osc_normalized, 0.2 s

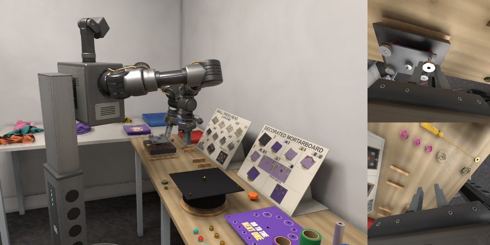R 428 -287 166, 0 0 -100, -95 -31 0, 29. L 510 -13 136, -24 9 -97, -36 -93 0, 29. Base. Camera -513 -1321 611, 64 73 -23, 75 -66 1

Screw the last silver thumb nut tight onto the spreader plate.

[0.000, 0.000, 0.000, 0.000, 0.000, 0.000, 0.48, 0.001, 0.000, -0.024, 0.000, 0.000, 0.000, 0.63, 0.000, 0.000, 0.000]
